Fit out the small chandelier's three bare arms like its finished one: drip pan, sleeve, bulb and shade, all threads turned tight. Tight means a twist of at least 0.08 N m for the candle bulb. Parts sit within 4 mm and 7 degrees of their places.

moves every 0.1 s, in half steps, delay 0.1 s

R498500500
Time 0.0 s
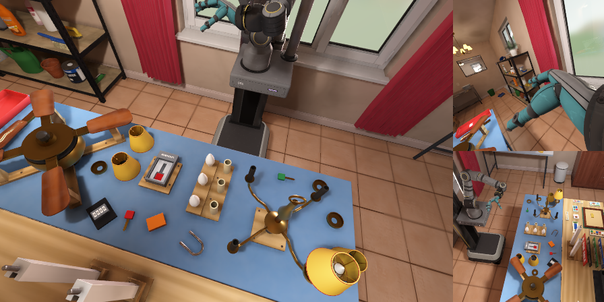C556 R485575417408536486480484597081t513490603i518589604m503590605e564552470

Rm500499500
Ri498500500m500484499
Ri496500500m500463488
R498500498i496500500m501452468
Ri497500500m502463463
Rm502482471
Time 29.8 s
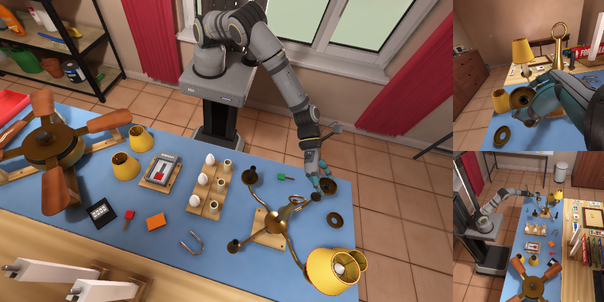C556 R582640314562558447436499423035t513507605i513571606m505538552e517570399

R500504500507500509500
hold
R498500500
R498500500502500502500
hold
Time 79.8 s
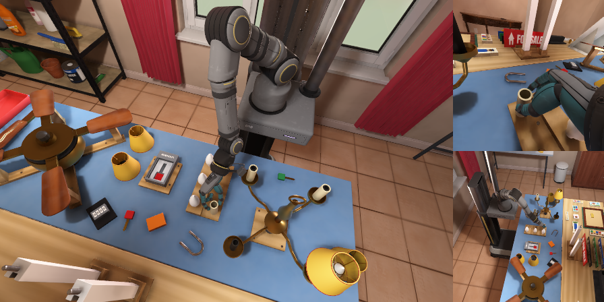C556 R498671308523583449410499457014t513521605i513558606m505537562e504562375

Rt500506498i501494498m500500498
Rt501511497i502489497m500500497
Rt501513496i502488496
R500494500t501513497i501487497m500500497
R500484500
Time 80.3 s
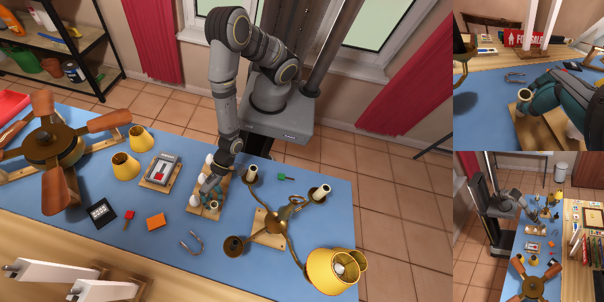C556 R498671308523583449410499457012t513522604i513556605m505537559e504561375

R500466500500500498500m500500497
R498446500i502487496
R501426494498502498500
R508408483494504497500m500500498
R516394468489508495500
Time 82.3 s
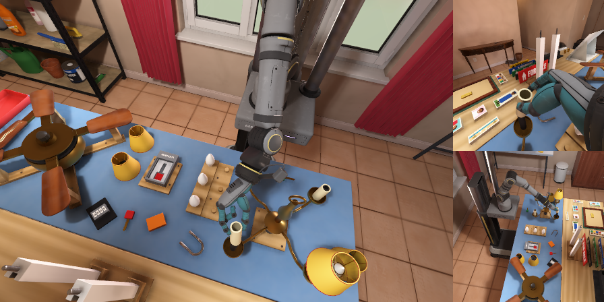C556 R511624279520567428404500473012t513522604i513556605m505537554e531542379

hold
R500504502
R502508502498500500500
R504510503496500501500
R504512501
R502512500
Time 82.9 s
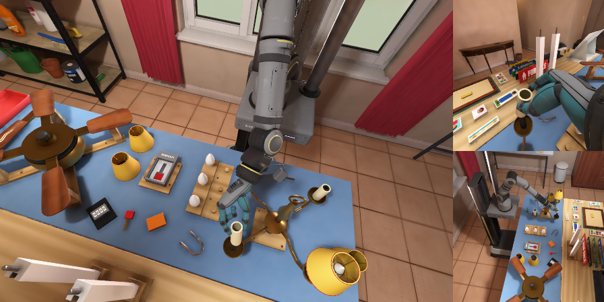C556 R512626279520566427404499473012t513522604i513556605m505537554e530543378

R498512496
R497510494
R497508492502500500500
R499506492506500501500
R501506492508500503500
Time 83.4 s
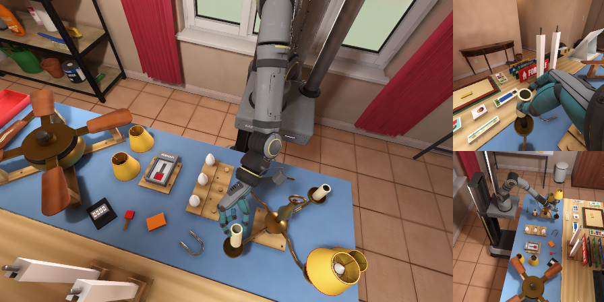C556 R512628278519567428404499473012t513522604i513556605m505537554e529544376

R503504494510500503500
R501504496510500503500
hold
R500500498
hold
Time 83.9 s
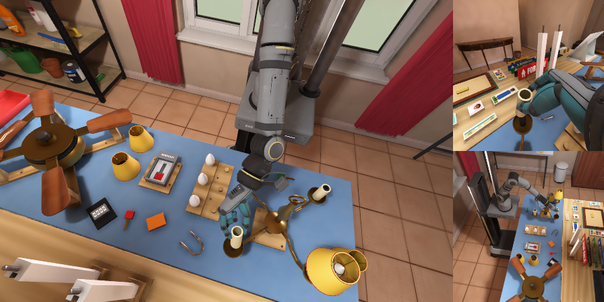C556 R512629277518571432404499473012t513522604i513556605m505537554e530544375

hold
hold
R499506494510500503500
R502512488521500505500e504508483
R504522485527500507500
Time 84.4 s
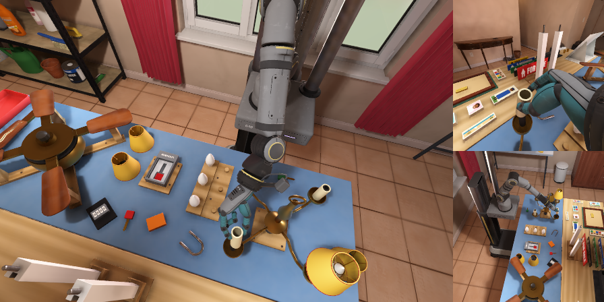C556 R512630277517574435404499473012t513522604i513556605m505537554e531544374

R506532485525500507500
R503540490517500506500
R501548494510500503500
R500550498
R500550498t502513497m500501499
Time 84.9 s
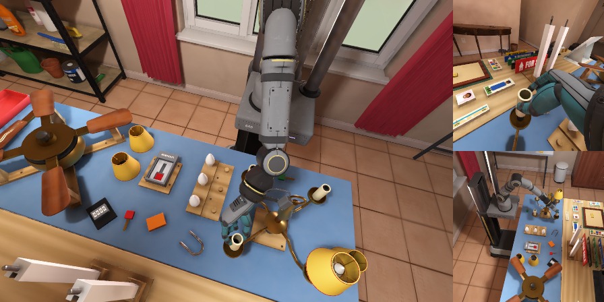C556 R513638275515582444404499473012t513522604i513556605m505537554e530548368

R500542500
R500532500
R500522500
R500514500
hold
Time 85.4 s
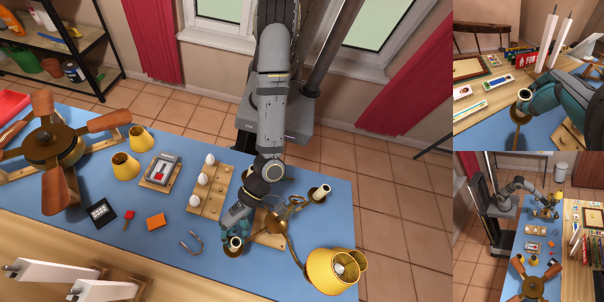C556 R513644275515582444404500473013t513522604i513556605m505538553e528552365

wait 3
Rt501510498i501491498
Rt500503499i500497499
Rt500499500i500501500
Rt500498500i500501500
Rt500498500i500501500
Rt500497500i500502500
Rt500494500i500505500m500500501
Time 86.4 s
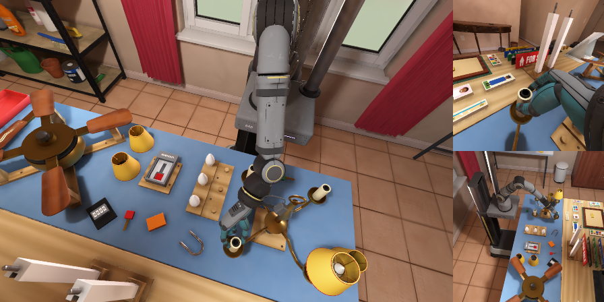C556 R513645275515582445404500473016t513520604i513559605m505538553e528552364

Rt500492500i501509500m500499504
R498500500i500507500m500500505
Rm500500505
Rm500500505
Rm500499504
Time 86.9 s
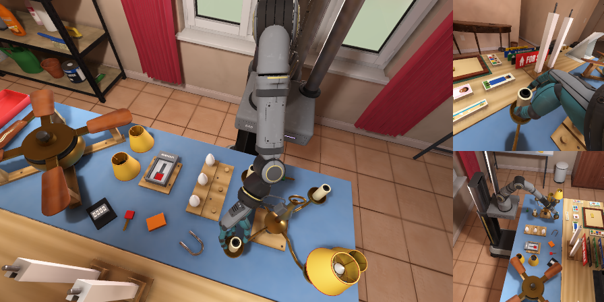C556 R513645275515582445404500473028t513512604i513567605m505538559e528552364

R498498502m500499504
R497490506
R496480513
R493464523
R490454532502498502500
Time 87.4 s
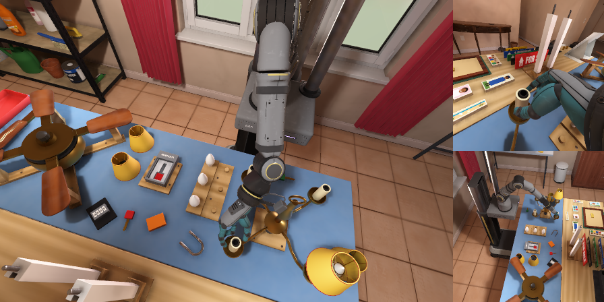C556 R513642276515582444404500473028t513512604i513567605m505537563e528550367

R487460536512492502500
R481474537521484505500
R477492537529476506500
R474506536533472508500
R474516532532472510500
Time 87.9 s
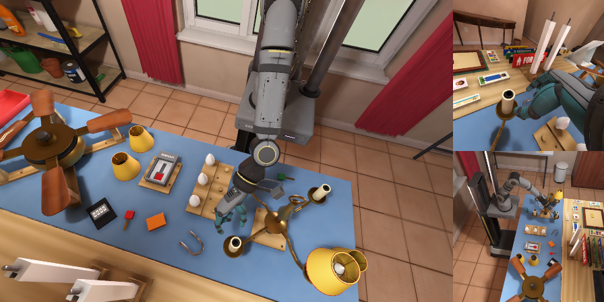C556 R509639285518590461408501461028t513512604i513567605m505537563e531545374

R479518527529476508500
R482518520523480509500
R488514516517484506500
R491510509511490505500
hold
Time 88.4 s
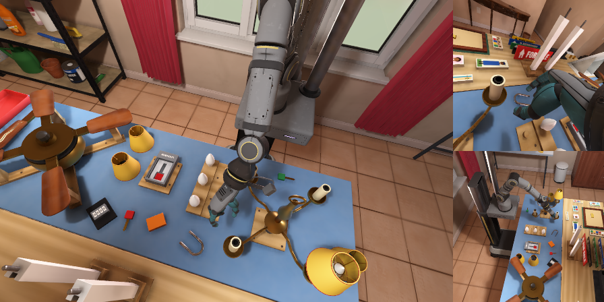C556 R506642289517595475413503451028t513512604i513567605m505537563e529545374

hold
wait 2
R498500500
R488502504502492502500
R465510513505476507500
R431522527510452517500e478506505
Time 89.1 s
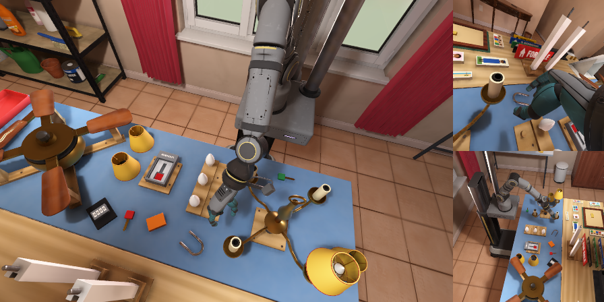C556 R505642290517596477414503449028t513512604i513567605m505537563e528545374

R400534551515428524500e469508506
R381542580520410532500e465510509
R382542602520404532500e461510511
R401536608518412528500e465510513
R429528592513432521500e473508512
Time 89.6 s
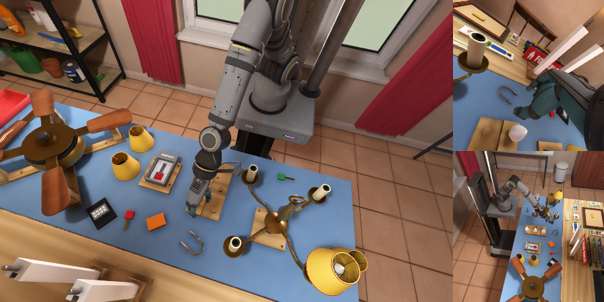C556 R483650306505600496457499410028t513512604i513567605m505537563e522547376

R460518562508456513500
hold
hold
hold
hold
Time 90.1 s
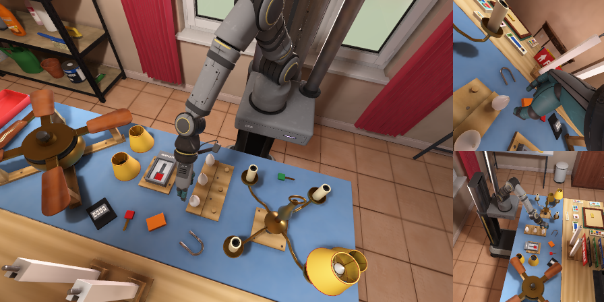C556 R478652314500600500475500403028t513512604i513567605m505537563e519548377

hold
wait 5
R506512497
R514526496
R519548493
R523560493
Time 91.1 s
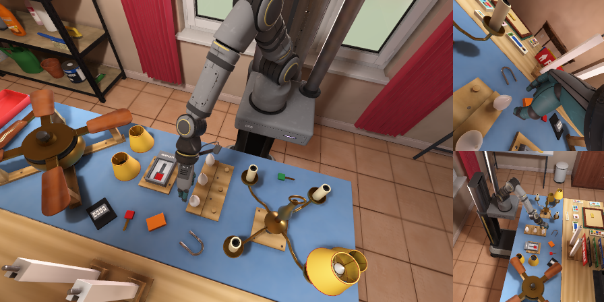C556 R479656313500600500475500403028t513512604i513567605m505537563e518549376

R518564496
R512558498
R506544499502500500500
R504530499
hold
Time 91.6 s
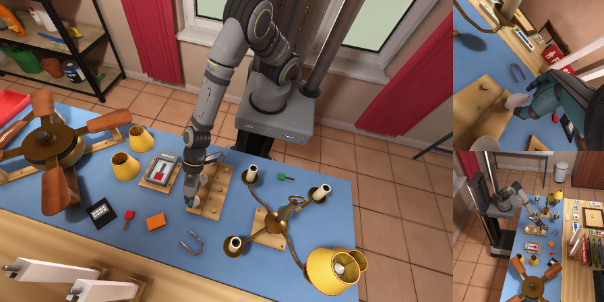C556 R482666312500600500475500403028t513512604i513567605m505537563e514554372

hold
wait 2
Rt499503500i500497500
Rt499508500i500492500
Rt500512500i500488500
Rt500511500i500488500
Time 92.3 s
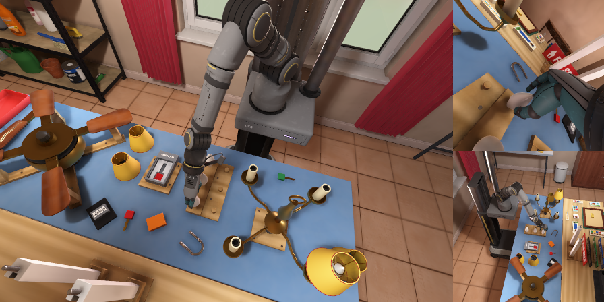C556 R482667312500600501475501403021t512516604i513563605m505537563e513555372

Rt500502500i500497500
Rt500505498i501494498m500500498
Rt501510497i502490497m500500497
Rt501511497
R500498498t501511497i501490497m500500497
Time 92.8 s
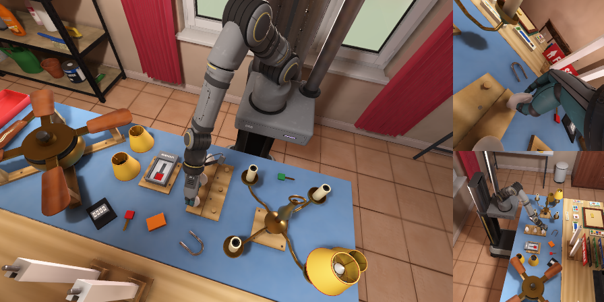C556 R482667312500600501475501403012t513522604i513556605m505537560e513555372

R498490498t501510498m500500497
R498478498
R500460500500498500500t501510498m500500497
R502448498500492500500
R507440491498482500500
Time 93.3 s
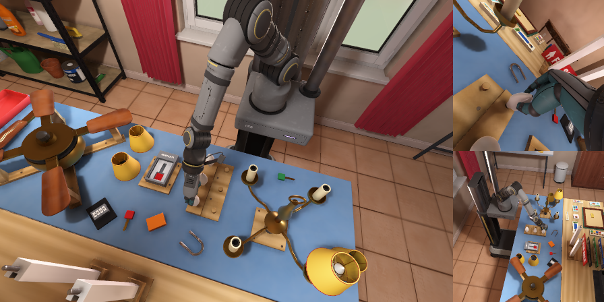C556 R482663312500600501475501403012t513522604i513556605m505537556e515552375

R514436482500472498500m500500498
R521432475500462498500
R528430468502456500500
R534432463502454500500m500501498
R535434459502454500500
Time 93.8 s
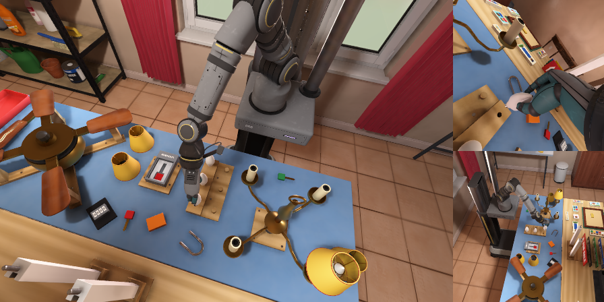C556 R485650308500600500497500400012t513522604i513556605m505537554e521548376

R537436457500454500500
R538436455500454500500
R540438452500454500500
R540440450500454500500
R540442450500454500500
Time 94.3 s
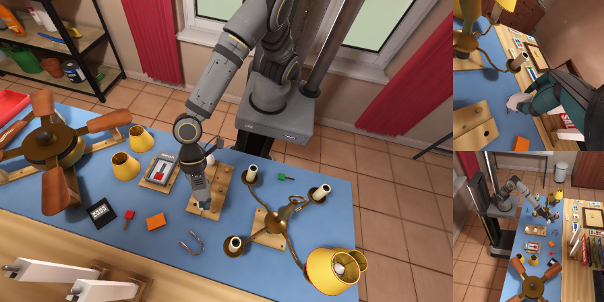C556 R493637299500600500529500404012t513522604i513556605m505538553e524548373

R540442450500454498500
R542442450500454498500
R542442448500454500500
R543444446500454500500
R543446446500454500500
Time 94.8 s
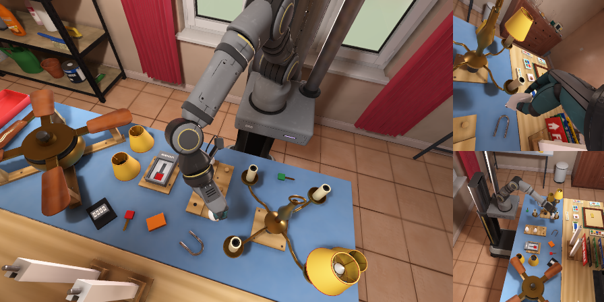C556 R501625288500600500558500418012t513522604i513556605m505538553e524551368

R545450446500452500500
R545454446500454500500
R544468448500458498500
R538482455500464498500
R526502466500472500500
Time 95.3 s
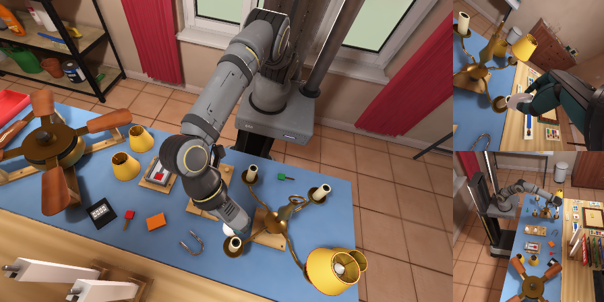C556 R510616277500600501580500441012t513522604i513556605m505538553e522560358

R516514480500480500500
R507518491500488500500
R502514498
R500510500
hold
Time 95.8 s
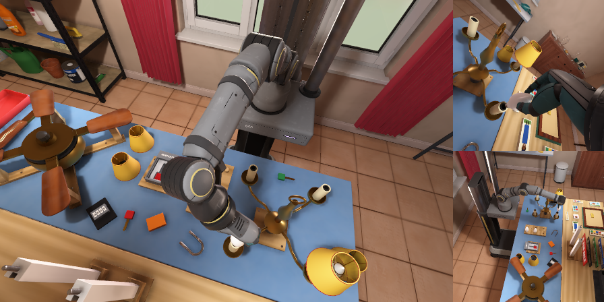C556 R513619274500600501587500450012t513522604i513556605m505538553e522566355

hold
hold
hold
R500500500
R498504502498500500500
R499510504
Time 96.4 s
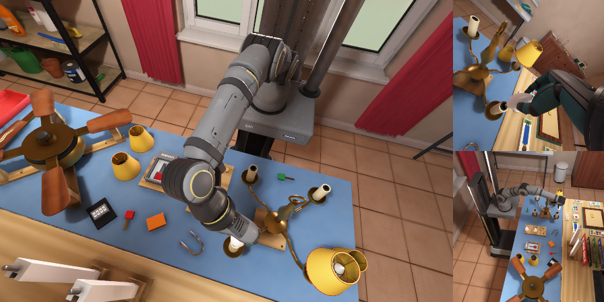C556 R513620274500600501587500450012t513522604i513556605m505538553e522565355

R499512504
R500514502
R500514502
R500514500
R498514500
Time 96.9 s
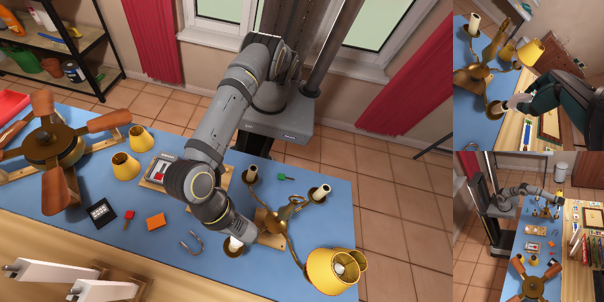C556 R513622274500600500587500450012t513522604i513556605m505538553e521565355

R498514500
hold
Rt501511497
R500504500
hold
R500500500
hold
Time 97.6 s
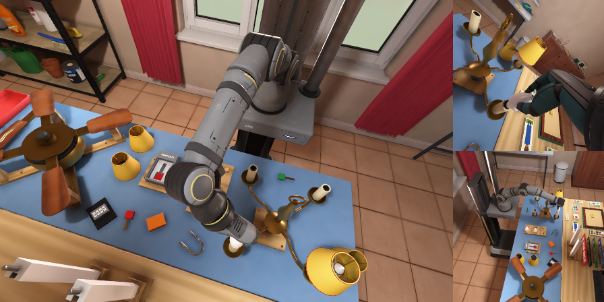C556 R513624274500600500587500450012t513522604i513555605m505538553e521565355

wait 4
R498500500500514500500
R498500500500534500500
R500500500500568500500
R500500500500598500500
R500500500500618500500
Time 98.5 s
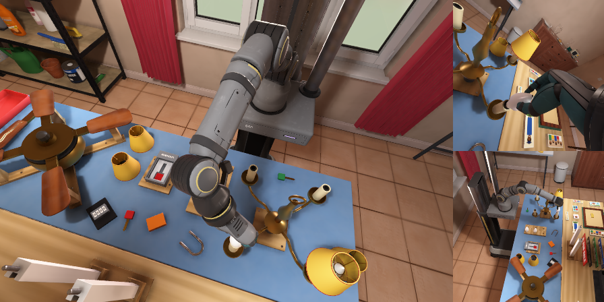C556 R513624274500600500562500422012t513522604i513555605m505538553e525557360

R500500500500628500500
R498502500500630500500
R498502500500630500500
R498502500498626500500
R498502500498622500500
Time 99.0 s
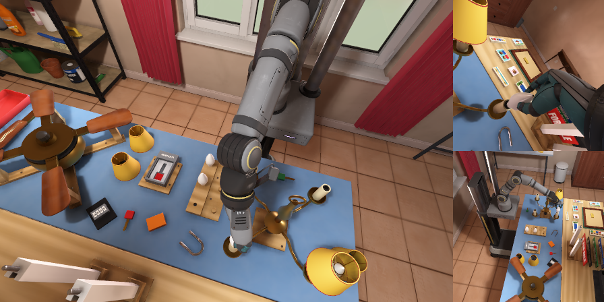C556 R513624274500600502487502401012t512523604i513557605m505538553e541547367

R498504498498622500500e641528468
R498502498500626502500
R498500498501630504500
R498498498501632506500
R500498498501634506500
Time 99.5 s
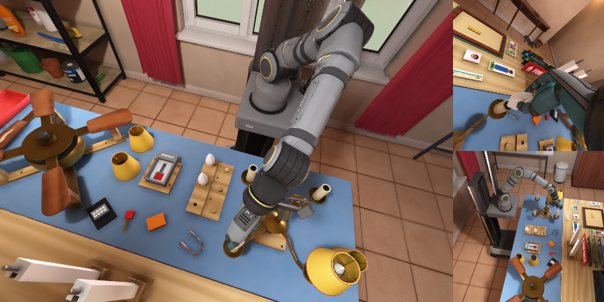C556 R513624274502600500416502446012t514523604i513556605m505538553e567557358

R500500498501632506500
R500500500501618504500
R500502502501596504500
R500502502502564502500
hold
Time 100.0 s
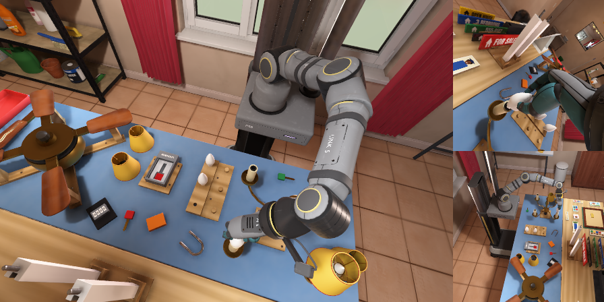C556 R513624274499600499402500519012t513523604i513556605m505538553e566575345

hold
hold
hold
hold
R499500504500488500500t501505499i501495499
